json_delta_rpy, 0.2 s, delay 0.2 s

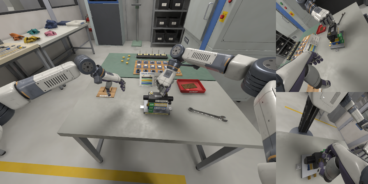R 552 -176 124, 0 -1 -100, -73 69 -1, 4, tips 18 33 106, 18 60 108, 6 44 68, -10 40 61, -21 40 55. L 576 103 129, 0 -1 -100, -49 87 -1, 71, tips 15 -4 125, 21 -89 126, 4 -89 126, -12 -90 122, -28 -92 108. Base. Head -2 43. Camera 132 -4 533, 73 -3 -68, -4 -100 0

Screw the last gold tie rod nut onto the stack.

{"right": {"position": {"x": 0.2, "y": -1.7, "z": 0.1}, "rotation": {"roll": -0.3, "pitch": -0.3, "yaw": -23.4}, "grip": 0.00, "thumb": {"thumb_x": -0.2, "thumb_y": -3.1, "thumb_z": 1.1}, "index": {"index_x": -0.2, "index_y": 1.8, "index_z": 1.1}, "middle": {"middle_x": 0.0, "middle_y": 0.1, "middle_z": -2.8}, "ring": {"ring_x": 0.1, "ring_y": 0.9, "ring_z": -1.5}, "little": {"little_x": -0.3, "little_y": 0.8, "little_z": -1.0}}}
